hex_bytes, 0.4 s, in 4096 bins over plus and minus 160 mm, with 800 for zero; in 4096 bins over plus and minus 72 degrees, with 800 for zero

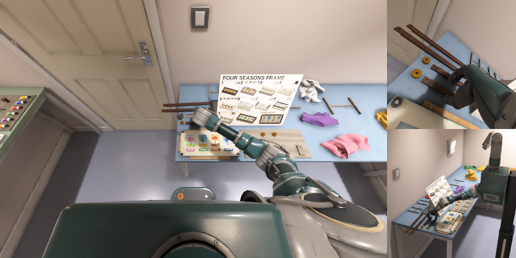R 23 679 422, 0 100 1, 0 -1 100, 32, tips 15 23 125, 24 70 125, 7 70 125, -10 40 66, -22 40 60. Base. Head 0 62. Camera 1494, 0 88 47, 100 0 0

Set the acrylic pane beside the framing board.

8028097F6800800800AB7800800800800800800800800800800800800800800800800800800800800
